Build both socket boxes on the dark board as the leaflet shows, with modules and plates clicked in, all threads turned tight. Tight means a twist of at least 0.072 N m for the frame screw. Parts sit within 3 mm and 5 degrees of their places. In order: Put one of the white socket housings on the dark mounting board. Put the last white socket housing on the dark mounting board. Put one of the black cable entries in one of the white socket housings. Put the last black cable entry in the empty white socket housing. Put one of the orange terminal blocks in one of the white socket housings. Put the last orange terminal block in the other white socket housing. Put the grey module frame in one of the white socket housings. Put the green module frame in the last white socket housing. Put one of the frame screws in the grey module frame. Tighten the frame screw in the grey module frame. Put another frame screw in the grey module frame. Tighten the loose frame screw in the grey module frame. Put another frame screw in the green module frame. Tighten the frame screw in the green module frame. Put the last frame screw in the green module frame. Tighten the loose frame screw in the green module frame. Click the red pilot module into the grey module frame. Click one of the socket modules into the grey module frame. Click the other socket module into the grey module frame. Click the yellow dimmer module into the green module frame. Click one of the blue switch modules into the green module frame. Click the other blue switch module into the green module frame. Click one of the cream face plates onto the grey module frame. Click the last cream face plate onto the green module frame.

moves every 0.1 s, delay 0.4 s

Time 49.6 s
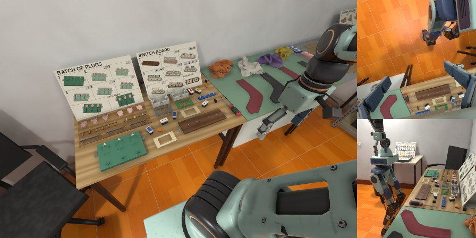C549 R582607327500600500407500462138e554509249

hold
B500499500
B501497500
B503493500
B504490500
B505487500
B506483500
B508480500
B509477500
B509475500
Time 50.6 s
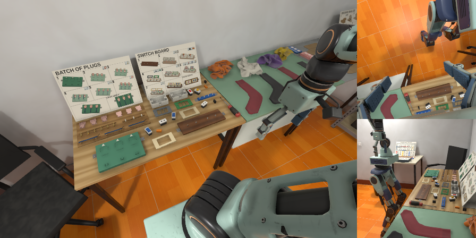C549 R582607327500600500407500462138e554509248

B510472500
B511470500
B512468500
B513466500
B514465500
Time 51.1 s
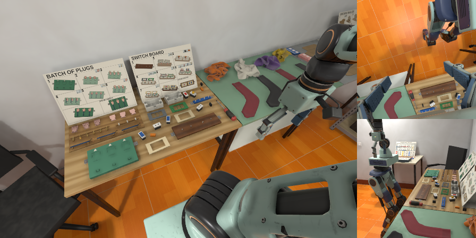C549 R582607327500600500407500462138e554509249

B514463500
B514462500
B514461500
B515461500
B515461500
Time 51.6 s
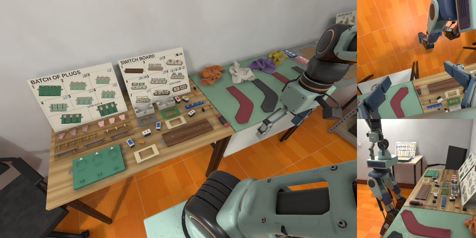C549 R582607327500600500407500462138e554509249

B515461500
B514461500
B514462500
B514463500
B514465500
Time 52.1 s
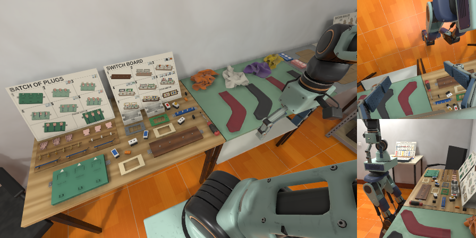C549 R582607327500600500407500462138e556509250

B513466500
B512467500
B511469500
B511472500
B510475500
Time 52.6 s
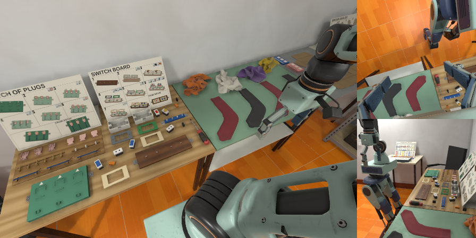C549 R582607327500600500407500462138e554509249

B509477500
B507480500
B506483500
B505486500
B505489500
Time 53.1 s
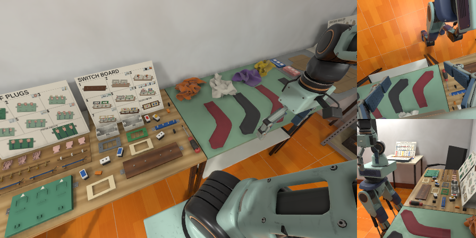C549 R582607327500600500407500462138e554509248

B503492500
hold
hold
hold
hold
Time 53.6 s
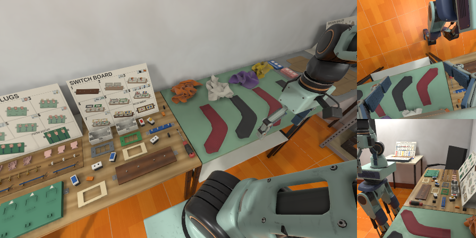C549 R582607327500600500407500462138e554509248

hold
hold
R500504500e500504500
R500512500e500512500
R500520500e500519500
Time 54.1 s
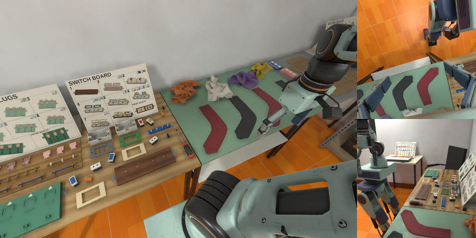C549 R582607327500600500407500462138e554509249

R500525500e500522501
R500527500e501522502
R500523500e500521501
R500518500e500520499
R500512500e499520497
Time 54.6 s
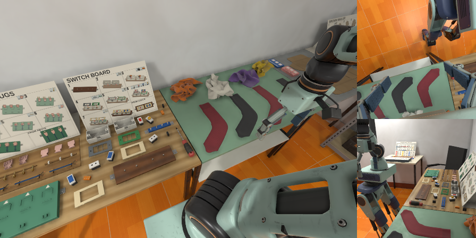C549 R582608327500600500407500462138e554508249

hold
R500501500
hold
hold
hold
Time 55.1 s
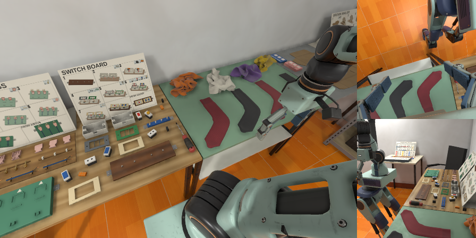C549 R582607327500600500407500462138e554508249

Re496498502
Re485493508
Re475489515
Re472488518
Re472489519
Re474491518
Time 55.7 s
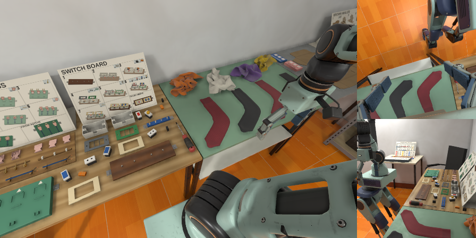C549 R582607327500600500407500462138e553509249

Re476494518
Re479495517
Re482496515
Re485497512
Re489499510
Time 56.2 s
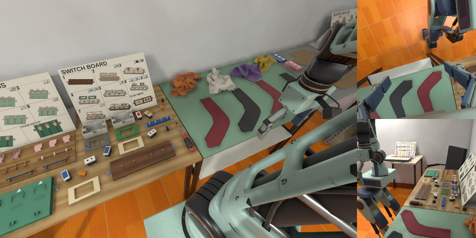C549 R582607327500600500407500462138e540503258

Re492499507
hold
Re494500505
R500500501500500500460
R495504503500499500460
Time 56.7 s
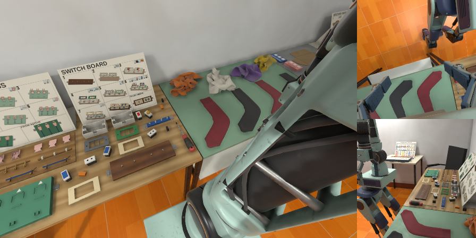C549 R582607326500600500407500462138e531501265

R486510509500496500460
R475518515500493500460
R464525521500490500465
R456528524500488500500
R452527525500488500500
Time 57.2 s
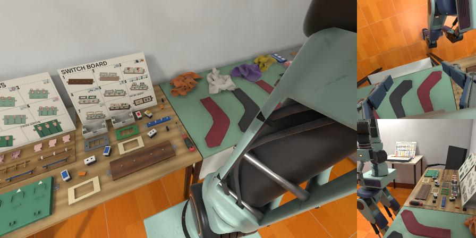C549 R580608328500600500408500461119e528501268

R450524524501487500500
R448522523501487501500
R447519521501486501500
R445516520501486501500
R443512518501486501500
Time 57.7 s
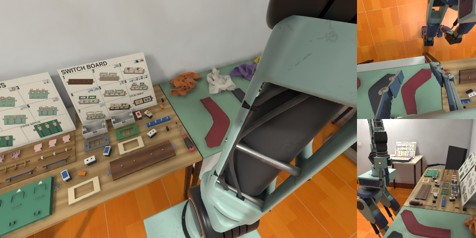C549 R559622340501600499417500444077e524501278

R442508516500486501500
R441505515500485501500
R441503513501485501500
R440501512501485501500
R440500512500486501500
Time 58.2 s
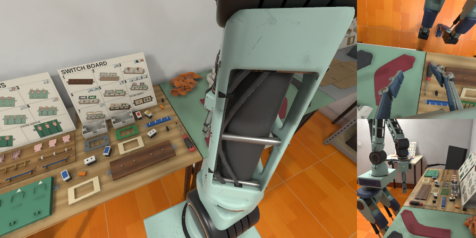C549 R530631350501600499435500424077e515503287

R440499512500486501500
R441500511500485501500
R440500511501485501500
R440500512501486501500
R441499511500486501500
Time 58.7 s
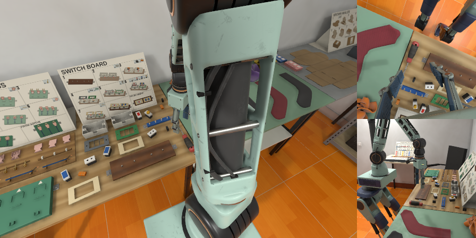C549 R498632358501600499457500409077e505506292

R441500511500485501500
R441500511500485501500
R441500511500486501500
R440500511501486501500
R441501511501486501500
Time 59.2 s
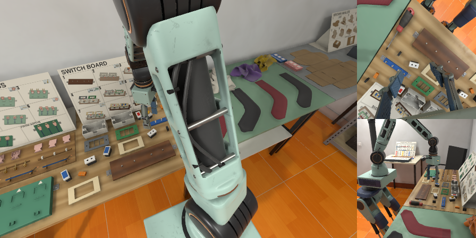C549 R465632364501600499484499401077e492512300

R440500511500485501500
R441500512500486501500
R441502512501486501500
R441505511501486502500
R448517510501487502500
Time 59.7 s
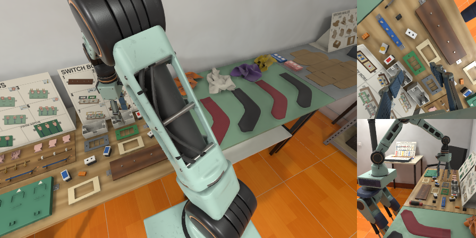C549 R433632370501600499511499401077e477524308

R458533508501490501500
R473540506501493501500
R488535503
R497521502
R500509501500500501500
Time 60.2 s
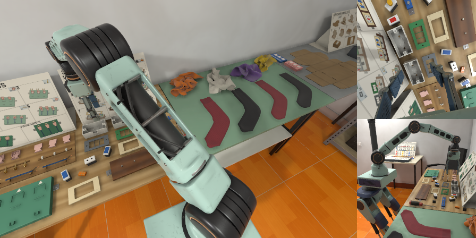C549 R403637376501600500536499407077e462546318

hold
hold
R500501500
R501507503
R501514505501501499500
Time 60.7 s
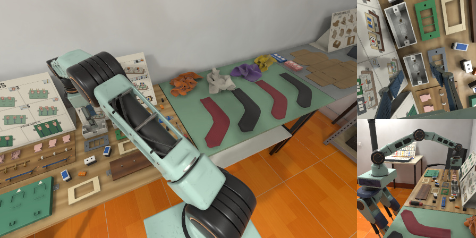C549 R398650377500600500540500408077e459553320

R501519504
R500522501
R500521501
R500519500
R500510500
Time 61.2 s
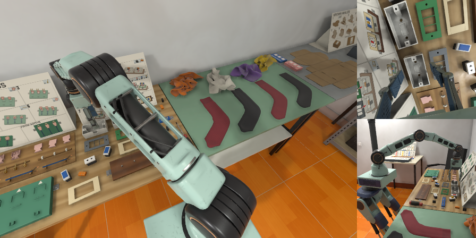C549 R398653378500600500540500408077e458554321

R500503500500500500460
R500500500500500500460
R500500500500500500460
R500500500500500500460
R500500500500500500490
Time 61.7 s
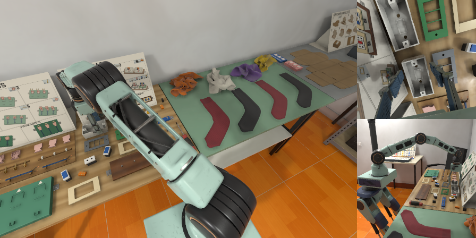C549 R398662378501600501539500408077e457559322

R500500500500500500490
R500498500500500500490
R502487498
R506476494
R519470483
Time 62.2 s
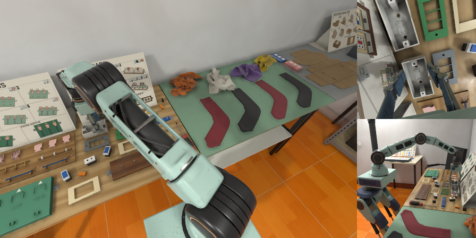C549 R398662378501600500539500408062e457560322

R533474471e520445477
R543483462500499500500e524444473
R547493459e525453474
R548499458
R548500458498499499500
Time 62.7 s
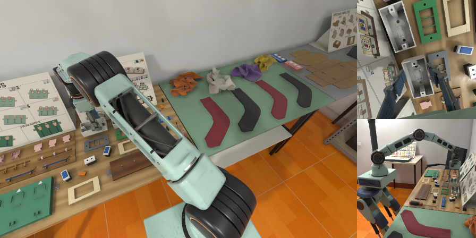C549 R402654375500600501539501408061e460549319

R548501457
R547501458
R547502459
R545505461
R534511471499499499500
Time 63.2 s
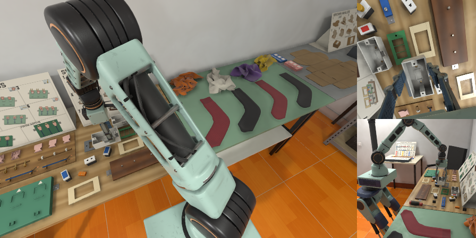C549 R426650353499600501541501409061e475523305

R520515482
R508512492
hold
R500500500
hold
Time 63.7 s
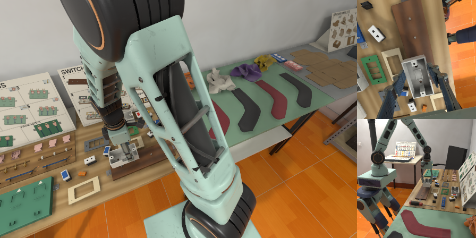C549 R449652333499600501542501409061e487512295

R500500500
R498503499
R497505498
R498505499
R499504499
R500506500
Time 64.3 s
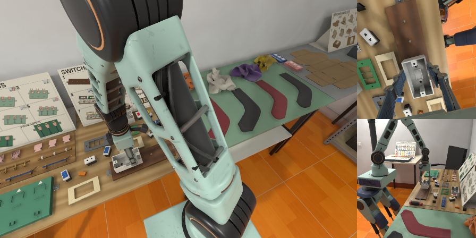C549 R452655331500600500542500409061e487513296

R500508500
R500506500
hold
R500501500500500500500
hold
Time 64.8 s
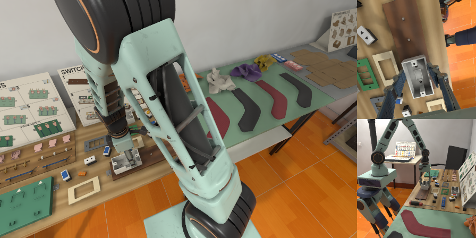C549 R451658330500600500542500409061e485514297

R500501500500500500512
hold
hold
hold
R501498500500500500503
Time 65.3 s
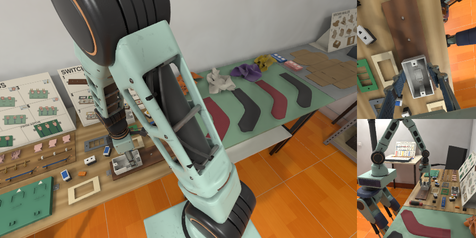C549 R451659330501600500542500409062e484515297

R500490500
R500481501
R498480504
R494485511
R487492525e493505507
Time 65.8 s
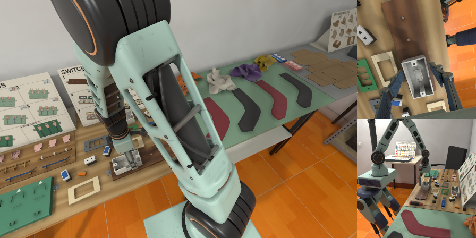C549 R451659330501600500542500409076e484515297

R479495540e485512516
R474498548
R473500551
R473500551
R472500552
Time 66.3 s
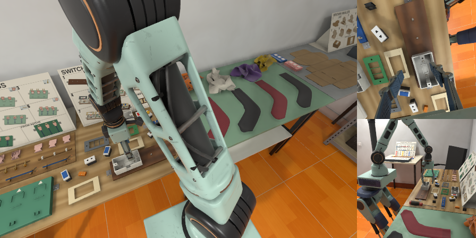C549 R447651338501600500542500409076e486513296

R473500552501499501500
R473501551
R473504551
R475509548
R482515534
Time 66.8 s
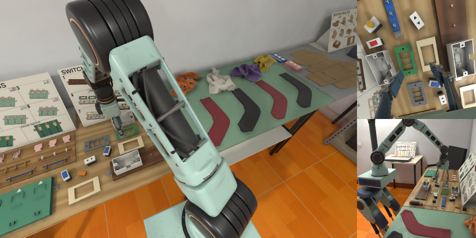C549 R431651369501600500542499409077e475529314

R490519519501499501500
R495512507
R498504502
hold
hold
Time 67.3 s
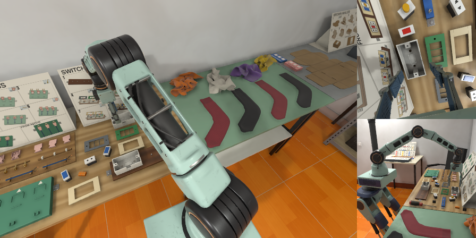C550 R421656388501600499543499410076e469546326

R501505500500501500500
R502510500
R501512500
R500510500
R500506500
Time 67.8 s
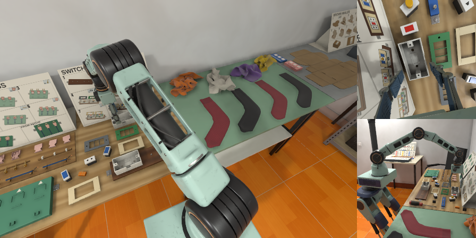C549 R420658390500600500543500410076e468549327

R500503500500500500460
R500500500500500500460
R500500500500500500460
R500500500500500500460
R500500500500500500490
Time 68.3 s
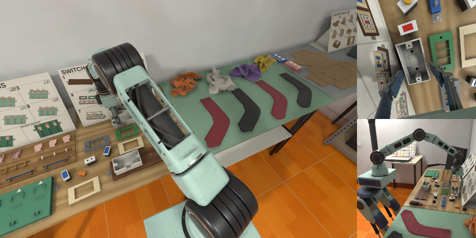C549 R420663390501600500543500410076e468552328

R500500500500500500490
R500498500500500500490e497499497
R501488499
R503477497
R512466489
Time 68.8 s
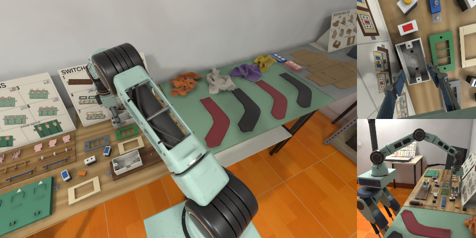C549 R420663390501600500543500410061e468552328

R521462480
R531470469
R539485462
R542495459499501499500
R542498459
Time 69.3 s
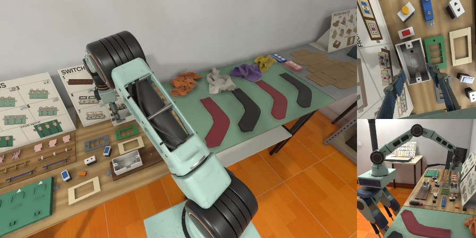C550 R424652386500600500543500410061e470544324

R542500459
R542501458
R542500459
R542502460
R540510461499501499500e517487479
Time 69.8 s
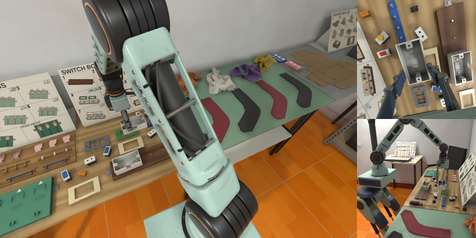C549 R445646366500600501542501409061e483522311

R535518465e509493487
R523522478
R511523490
R503515497
hold
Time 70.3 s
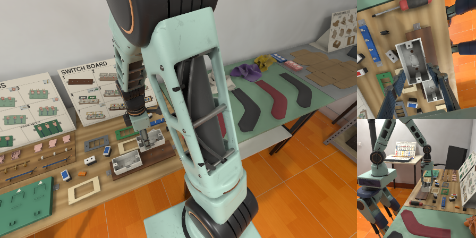C549 R466648344500600500541500409061e496510298

hold
R500500500
hold
R500502500
R500505500
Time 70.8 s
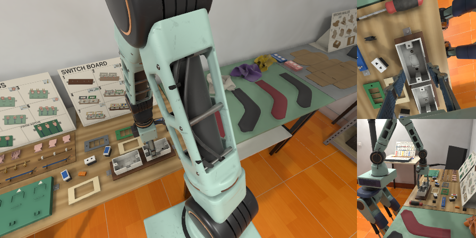C549 R471656339501600500541500409061e495511300

R500508500
R500509500
R500506500
hold
hold
